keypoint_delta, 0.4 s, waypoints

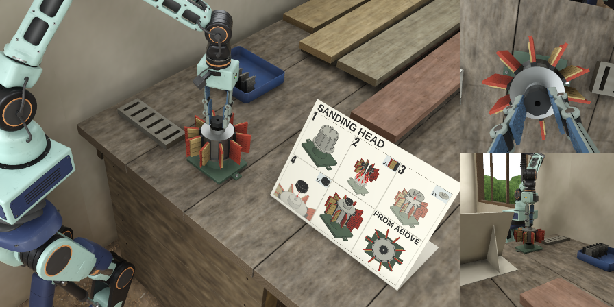R -8 931 1155, 0 100 1, -94 0 33, 36. Base. Camera 1105, 2 68 74, 100 -3 0

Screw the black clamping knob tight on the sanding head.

R503501501459501476531500525 B500500500
